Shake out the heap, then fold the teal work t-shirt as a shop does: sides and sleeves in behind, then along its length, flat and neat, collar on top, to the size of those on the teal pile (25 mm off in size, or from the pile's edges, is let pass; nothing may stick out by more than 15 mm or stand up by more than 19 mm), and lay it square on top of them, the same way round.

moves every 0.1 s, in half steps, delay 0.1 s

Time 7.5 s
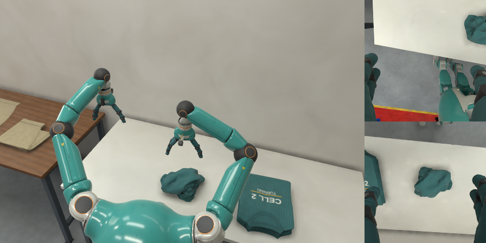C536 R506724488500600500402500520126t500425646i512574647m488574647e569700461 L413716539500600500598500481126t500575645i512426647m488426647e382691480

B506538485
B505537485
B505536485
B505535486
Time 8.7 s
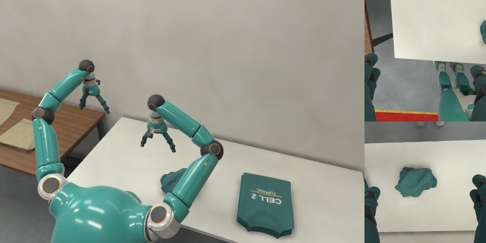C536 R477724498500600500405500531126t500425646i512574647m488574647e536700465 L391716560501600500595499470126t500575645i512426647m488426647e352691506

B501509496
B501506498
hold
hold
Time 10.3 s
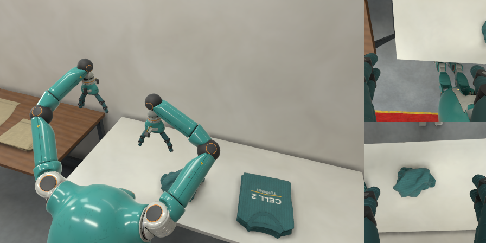C536 R475724500500600500405500532126t500425646i512574647m488574647e532700465 L389716562500600500595499469126t500575645i512426647m488426647e349691509

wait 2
R508502499503498501500 L507508497499494498500t500495500i500505500m500505500
R518504496504496500500e520496480 L515516495498486496500t500488500i500512500m500512500e494498496
R528508494505494502500e531490465 L525526493498478494500t500488500i500512500m500512500e491496495
R535508491507494501500e537486455 L531530491499474494500t500490500i500511500m500511500
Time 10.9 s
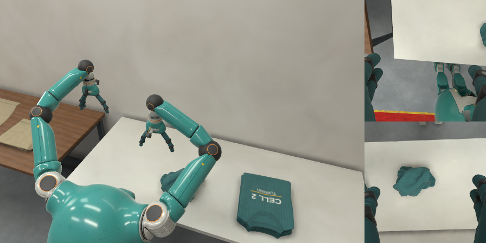C536 R476724499500600501405499530126t500425646i512574647m488574647e534700464 L391718561502600499597498474120t500569646i512432647m488432647e349691508

R539510490510494502500e540490452 L535536489499472492500t500493500i500511500m500511500
R538512492510492502500e538494453 L535538489499470492500t500495500i500511500m500511500
R536512493508492503500e534494453 L535536489499470492500t500495500i500511500m500511500
R536510493507492501500e535502454 L533536490499470492500t500494500i500511500m500511500
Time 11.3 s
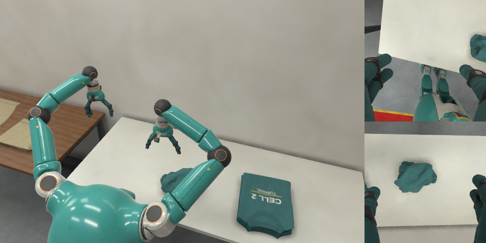C536 R484726498498600508403496525126t500425646i512574647m488574647e543698453 L398725559507600499600493495094t500558646i512447647m488447647e346693508

R538510492509492500500 L535536489499470492500t500492500i500511500m500511500
R536512493510494502500 L535538491497470493500t500491500i500504500m500504500
R536512493508494503500 L535538491497470493500t500491500i500505500m500505500
R534512494508492503500 L537536490499472492500t500491500i500504500m500504500
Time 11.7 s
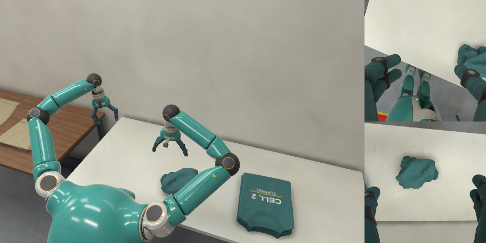C536 R492729496496599514402493519126t500425646i512574647m488574647e550699444 L406733557513599500598488518074t500550646i512458647m488458647e345695509

R534512494509492500500 L536536488499472492500t500501500i500501500m500501500
R534510494509492500500 L536536488499470492500t500496499i500507499m500507499
R533510495508492503500 L537536490499470492500i500501500m500501500
R533512495508492503500 L537536490498470490500
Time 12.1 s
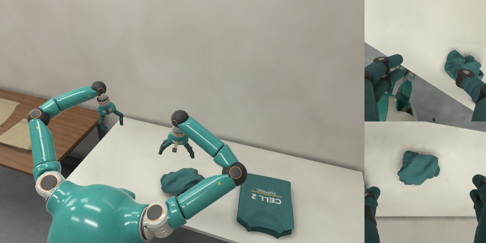C536 R500731495493598520401490513126t500425646i512574647m488574647e556703436 L414741554518598502590483539066t500544646i512462647m488462647e344696510

R533514496509494500500 L536538488498470490500t500495500i500503500m500503500
R531514495509494500500 L536538488499470492500t500498500i500499500m500499500
R529512496508492503500 L537536490497472493500
R531512495508492503500 L537536490497472493500
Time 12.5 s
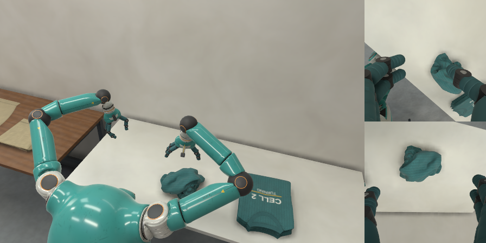C536 R507734494490596526401488507126t500425646i512574647m488574647e560706427 L422749552523597506578478558058t500539645i512464647m488464647e345698511

R531512495509494500500 L539538490494472492500
R529512496508494499500 L539538490492472492500
R529512496508494499500 L539538490491472493500
R529514496509494500500 L539538490491470493500
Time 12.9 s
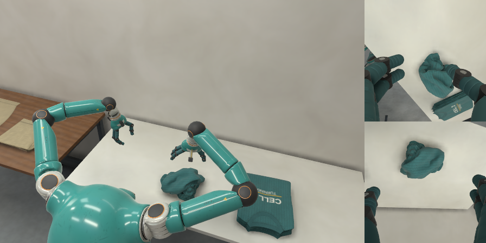C536 R514737494488594532401487501126t500425646i512574647m488574647e562709418 L431757550527596507563477574060t500539645i512462647m488462647e348700513

R529514496509494500500 L539538490491472493500
R529514496508494499500 L539536490492472492500
R527514497508494499500 L539538490492472492500
R525514498509494500500 L539538490491472493500
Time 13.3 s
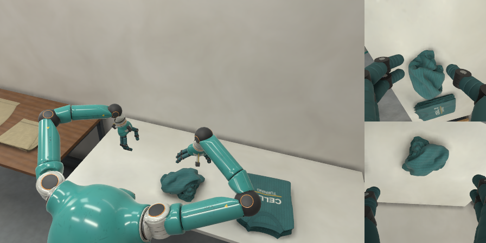C536 R520740493487592537401487496126t500425646i512574647m488574647e564710409 L440765548530595507544480588060t500539645i512462647m488462647e353702516

R525512498507494501500 L539538490491472493500
R527512497507494501500 L541538489492472492500
R528514499509494500500 L541538489492470492500
R525516498508494499500 L542538491492470492500e534504507
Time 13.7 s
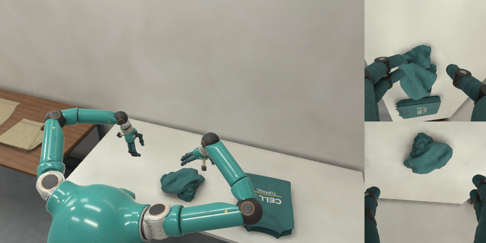C536 R526742493484589542401487490126t500425646i512574647m488574647e563710401 L449774545534594507523485596060t500539645i512462647m488462647e359705518

R525514498508492499500 L542538491491472493500e536504508
R525514498509492500500 L542538491492472492500
R523516499509494500500 L541540489492472492500
R523514499509494500500 L543534488492472492500
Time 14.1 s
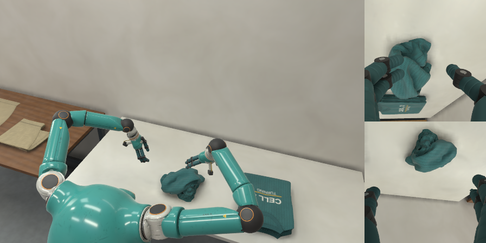C536 R531746492482586547402488484126t500425646i512574647m488574647e562710393 L458783543537593509501490600060t500539645i512462647m488462647e367706520

R523516499507494501500 L543538488491472493500
R522516501509494500500 L542538491491472493500
R518512501508496499500 L534532494493476494500
R513508499504496500500 L524522494496484495500
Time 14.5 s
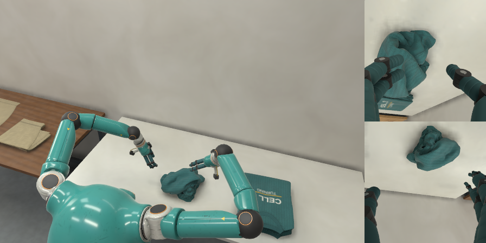C536 R537749492480583552403489479126t500425646i512574647m488574647e560708388 L467790541539591511479497598060t500539645i512462647m488462647e376709521

L512510497498492496500
L504504498
R500500500
hold
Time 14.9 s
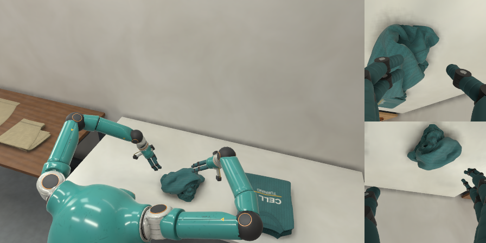C536 R538750492479582553403490477126t500425646i512574647m488574647e560708386 L470793540540591512472500596060t500539645i512462647m488462647e379710522

L500500500
L504510500
L510522502
L515536504
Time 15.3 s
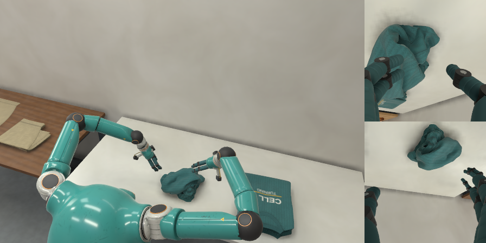C536 R538750492479582553403490477126t500425646i512574647m488574647e560708386 L471795540541591512472500596060t500539645i512462647m488462647e380710522

L519544505
L521548504
L523548503
L521550504
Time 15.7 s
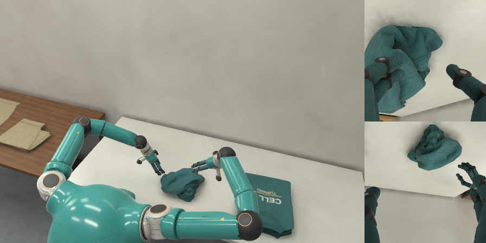C536 R538750492479582553403490477126t500425646i512574647m488574647e560708386 L475804541540591512472500596060t500539645i512462647m488462647e385716523

L521548504
L521548504
L521548504
L521548504
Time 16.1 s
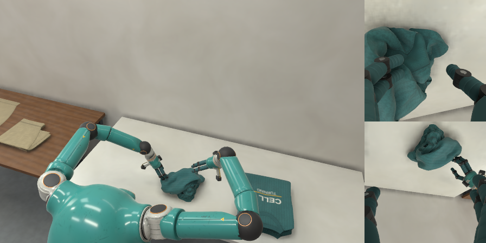C536 R538750492479582553403490477126t500425646i512574647m488574647e560708386 L480815542540591512472500596060t500539645i512462647m488462647e391724523

L521546504
L519538503e527528492
L512528503
L507514501
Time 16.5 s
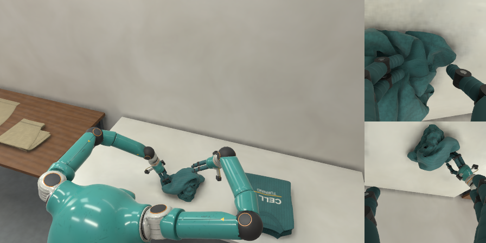C536 R538750492479582553403490477126t500425646i512574647m488574647e560708386 L484824542541591512472500596060t500539645i512462647m488462647e397732522

hold
hold
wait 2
Lt500495500i500505500m500505500
hold
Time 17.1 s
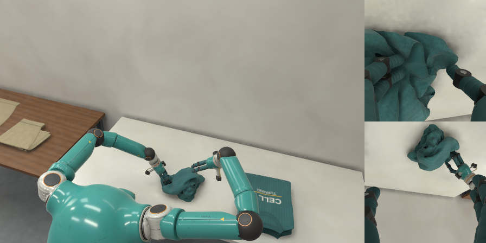C536 R538750492479582553403490477126t500425646i512574647m488574647e560708386 L485825542541591512472500596060t500539645i512462647m488462647e398733522

Lt500495500i500505500m500505500
Lt500495500i500505500m500505500
Lt500495500i500505500m500505500
Lt500495500i500505500m500505500
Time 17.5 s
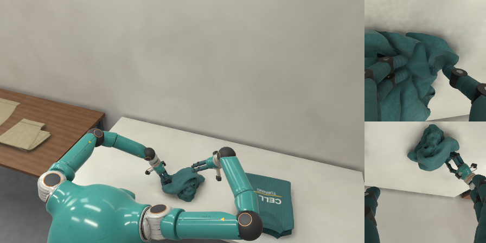C536 R538750492479582553403490477126t500425646i512574647m488574647e560708386 L485825542541591512472500596047t500532645i512468647m488468647e398733522

Lt500495500i500505500m500505500
Lt500495500i500505500m500505500
Lt500495500i500506500m500505500
Lt500495500i500505500m500505500
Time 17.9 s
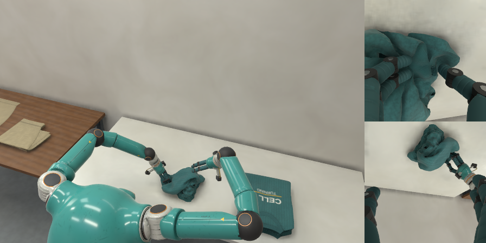C536 R538750492479582553403490477126t500425646i512574647m488574647e560708386 L485825542541591512472500596035t500526645i512474647m488473647e398733522

Lt500495500i500506500m500505500
Lt500495500i500506500m500505500
Lt500496500i500506500m500505500
Lt500496500i500506500m500505500
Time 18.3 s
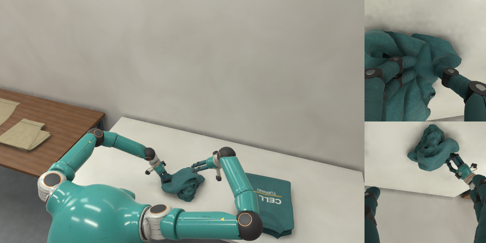C536 R538750492479582553403490477126t500425646i512574647m488574647e560708386 L485825542541591512472500596023t500520645i512481647m488479647e398733522

Lt500496500i500506500m500505500
Lt500496500i500506500m500506500
Lt500496501i500506500m500506500
Lt500496500i500506499m500506499
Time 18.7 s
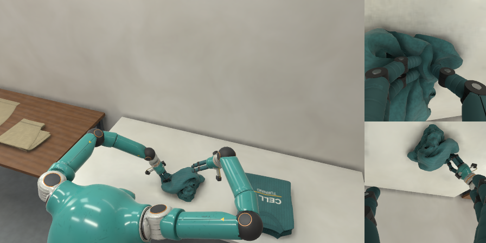C536 R538750492479582553403490477126t500425646i512574647m488574647e560708386 L485825542541591512472500596013t500516645i512487647m488484647e398733522

Lt500495500i500506500m500506500
Lt500494500i500506500m500506500
Lt500495500i500505500m500505500
Lt500495500i500506500m500506500
